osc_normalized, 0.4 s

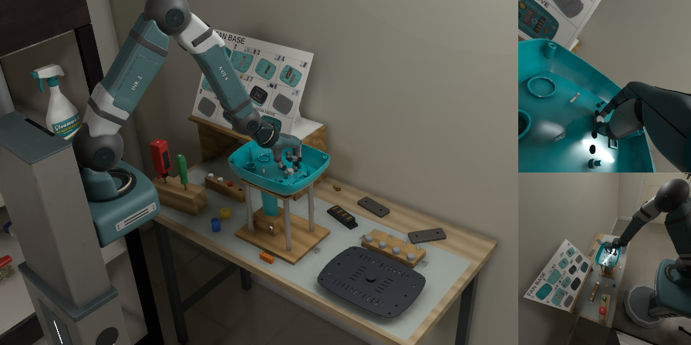R 545 -134 247, 6 -5 -100, 97 -25 7, 4, tips 15 34 124, 15 60 126, 7 45 63. Base. Camera -513 -1163 1194, 57 62 -54, 70 -71 -7

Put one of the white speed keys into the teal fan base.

[-0.002, -0.003, -0.022, 0.000, 0.000, 0.000, 1.00, -0.003, -0.017, 0.007, -0.001, 0.010, 0.004, 0.000, 0.000, 0.000, 0.000, 0.000, 0.000]
